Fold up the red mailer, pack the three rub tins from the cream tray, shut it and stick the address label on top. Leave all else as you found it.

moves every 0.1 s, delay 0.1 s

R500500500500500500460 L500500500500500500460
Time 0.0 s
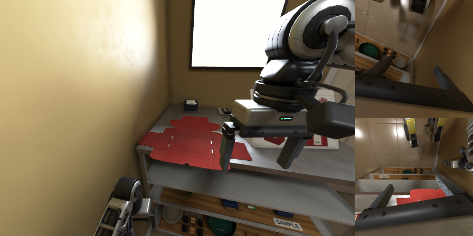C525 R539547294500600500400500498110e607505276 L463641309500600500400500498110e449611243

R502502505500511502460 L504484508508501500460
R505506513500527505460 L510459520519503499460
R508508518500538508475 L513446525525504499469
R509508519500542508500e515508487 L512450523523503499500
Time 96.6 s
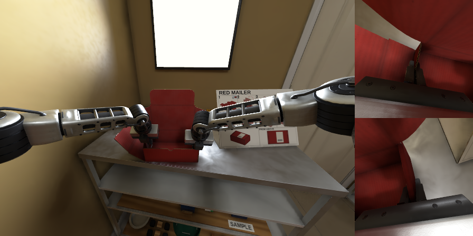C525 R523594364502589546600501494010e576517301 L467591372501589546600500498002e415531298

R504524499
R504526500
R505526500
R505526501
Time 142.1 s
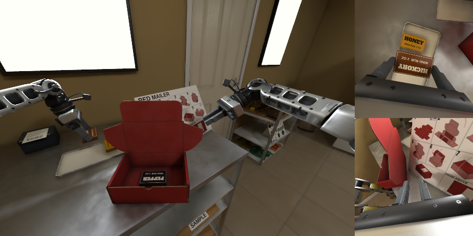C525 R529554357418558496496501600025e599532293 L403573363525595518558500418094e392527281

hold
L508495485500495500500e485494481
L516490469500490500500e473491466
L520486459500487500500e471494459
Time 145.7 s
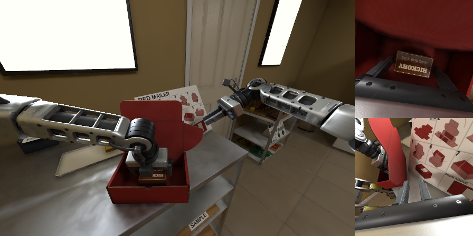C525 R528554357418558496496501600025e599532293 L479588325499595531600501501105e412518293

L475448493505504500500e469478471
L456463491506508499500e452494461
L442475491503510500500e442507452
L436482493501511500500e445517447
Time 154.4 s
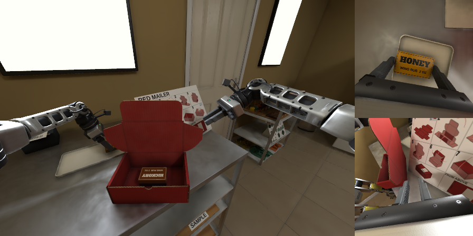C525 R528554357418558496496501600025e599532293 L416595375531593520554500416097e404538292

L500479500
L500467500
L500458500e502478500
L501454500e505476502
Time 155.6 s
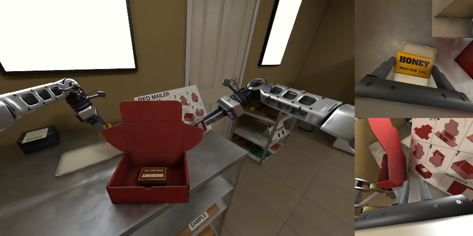C525 R528554357418558496496502600025e599532293 L415573372531593520554500416094e403527290

L491499458
L490499449
L488499441
L486499437
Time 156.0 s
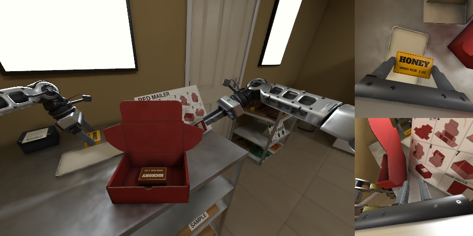C525 R528554357418558496496502600025e599532293 L410572350531593521555501416094e381527267

L488499437499500499500
L495499438499497500500
L508499446499493500500
L532498469499486500500
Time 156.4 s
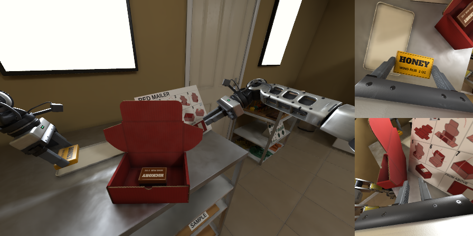C525 R528554357418558496496501600025e599532293 L407572327530593522558501418094e373531248

L552499490499480500500e501494503
L562499500500477500500e506486522
L563498501500476500500
L563499501500476499500
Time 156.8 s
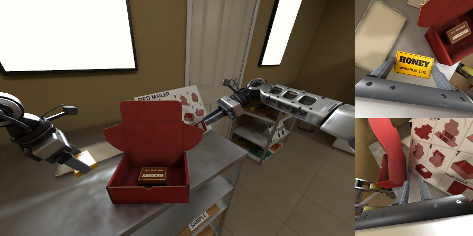C525 R528554357418558496496501600025e599532293 L429572322522593530579501438094e373530246

L563500502500475499500
L562499501500475499500e533472553
L562498501500476499500e544470555
L561498501500476499500e552472553
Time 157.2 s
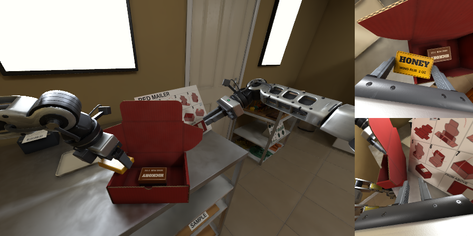C525 R528554357418558496496501600025e599532293 L459571322509593536596501473094e388517273

L557502502500477499500e558478548
L545512507500482500500
L531522510500488500500
L514530507500494499500
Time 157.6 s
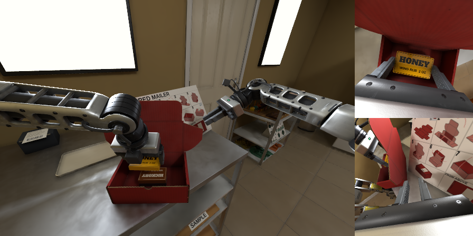C525 R528554357418558496496501600025e599532293 L477574324500593537600501498094e405511287

L504530502
L500524500
L499515500
L499507500
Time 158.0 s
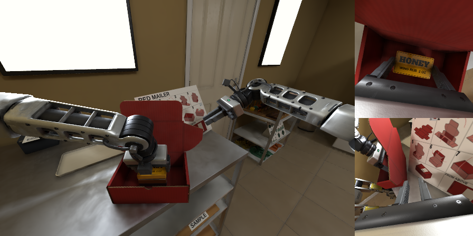C525 R528554357418558496496501600025e599532293 L480586326500593537600500501094e411517292

hold
hold
R496502500500500500530 L500501499500499500511
R492503499 L500498499
R490504499500501500500 L500484500
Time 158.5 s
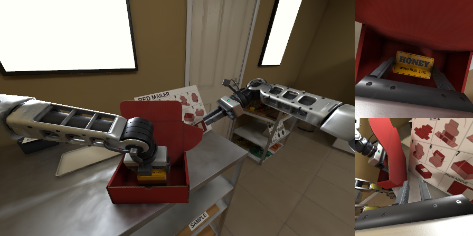C525 R528554357418558496496501600026e599532293 L479586326499593538600501502099e411517293

R490503499 L500467501e497482492
R490503498 L500457501e497478490
R490504498499501500500 L498455499500502499500e493482488
R490504499 L489463495503513496500e472493478
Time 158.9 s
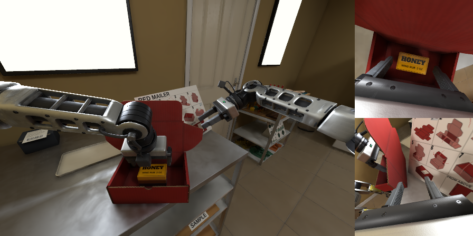C525 R524556357418558497497501600055e598533293 L479575326499593538600500502105e410511290

R490504499 L479473491506525493500
R489503498 L473477488507531490500
R490504498500501500500 L473478487507532490500
L474478487508532491500
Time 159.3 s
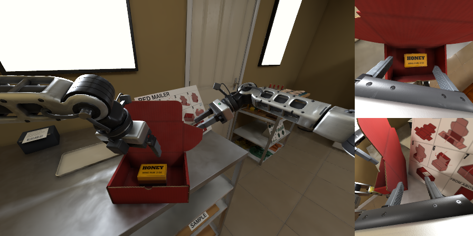C525 R519557356418558497498502600055e597533294 L472561322520589541596492472105e393513277

R499501500 L474477488508532491500
L473478495508532491500
L471479504508532491500
L471480516508532492500
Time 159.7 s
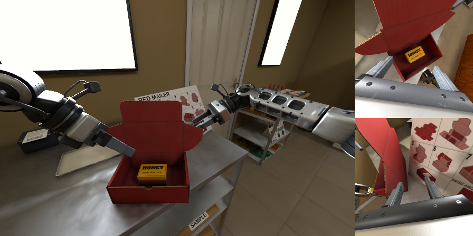C525 R518558356418558498499502600055e597534294 L461552318550580535571486431105e377525257

L470481526509533493500
L470482532510533493500
L473486534509531493500e515496532
L487499538508526495500
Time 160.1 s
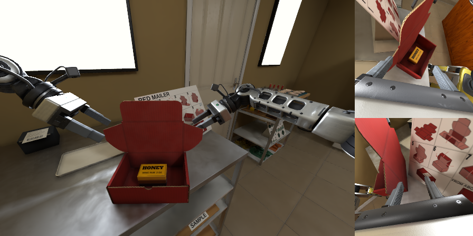C525 R518558356418558498499502600055e597534294 L448544327570569515530490405105e377529259

L505514539506519497500
L522526526503510499500
L531529510
L533529500
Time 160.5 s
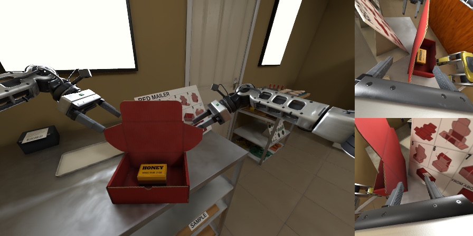C526 R518558356418558498499502600055e597534294 L448548341577564499501496400105e386529274

L531526499
L519516500
L507505500
L500500500
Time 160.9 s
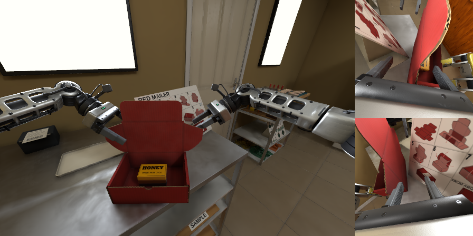C525 R518558356418558498499502600055e597534294 L460558341576565499501497400105e388533277

hold
L500500500500500500460
L500500500500500499460
L500500500500500499460
